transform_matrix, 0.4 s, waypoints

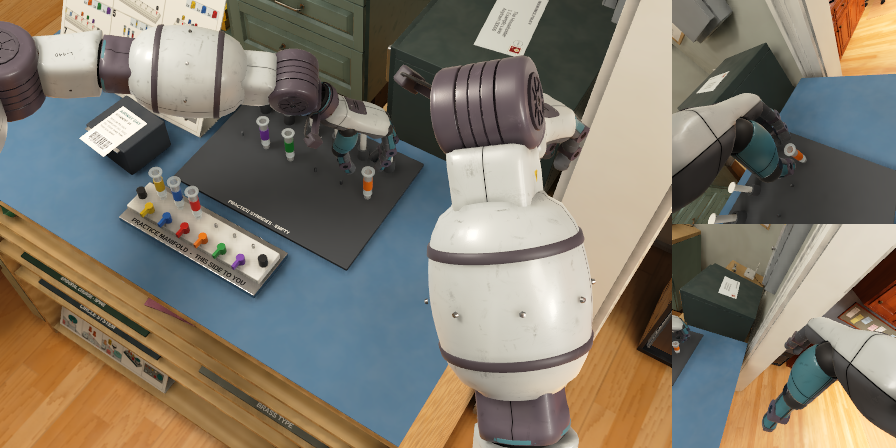R 792 -155 492, 0 0 -100, 100 0 0, 119, tips 21 -14 152, 30 130 154, 6 130 155. L 889 214 116, 0 0 -100, -92 38 0, 33, tips 21 -31 153, 33 -85 155, 9 -85 154. Base. Camera 285 -440 1189, 36 44 -82, 76 -65 -2
right matrix: 0.000 1.000 0.003 0.792 1.000 0.000 -0.002 -0.155 -0.002 0.003 -1.000 0.492; gripper: 0.119; thumb: 0.021 -0.014 0.152; index: 0.030 0.130 0.154; middle: 0.006 0.130 0.155
left matrix: -0.381 -0.925 0.000 0.889 -0.925 0.381 -0.002 0.214 0.002 -0.001 -1.000 0.116; gripper: 0.033; thumb: 0.021 -0.031 0.153; index: 0.033 -0.085 0.155; middle: 0.009 -0.085 0.154
base: 0.000 0.000 0.000

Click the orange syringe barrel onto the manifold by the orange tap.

left matrix: -0.381 -0.925 0.000 0.894 -0.925 0.381 -0.002 0.209 0.002 0.000 -1.000 0.065; middle: 0.009 -0.084 0.154
